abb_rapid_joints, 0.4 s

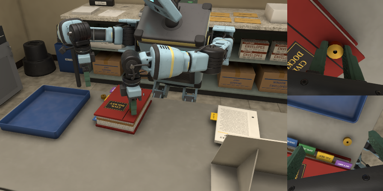R joints 135 58 -81 109 102 -106 -71, 473 -302 139, 0 0 -100, -83 -56 0, 110. L joints 132 -2 -90 62 98 -94 7, 567 -49 81, 0 0 -100, 84 55 0, 26. Torso joints 319. Base. Camera 1283 238 632, -80 -27 -53, -32 95 -1
T_ROB_R: MoveAbsJ [134.7,58.4,-81.2,109.3,102.5,-105.5,-70.7], vmax, fine, tool0;
T_ROB_R: g_MoveTo 110.0;
T_ROB_L: MoveAbsJ [131.9,-1.5,-90.1,62.3,98.1,-93.8,7.3], vmax, fine, tool0;
T_ROB_L: g_MoveTo 25.7;
Set_torso [319.3];
Set_base [0.0,0.0,0.0];

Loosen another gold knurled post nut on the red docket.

T_ROB_R: MoveAbsJ [134.5,58.5,-81.7,109.5,102.2,-105.0,-36.7], vmax, fine, tool0;
T_ROB_L: MoveAbsJ [132.5,-1.6,-92.0,62.1,99.6,-92.5,57.9], vmax, fine, tool0;
T_ROB_L: g_MoveTo 0.0;
Set_torso [322.5];
Set_base [-0.2,0.2,0.0];
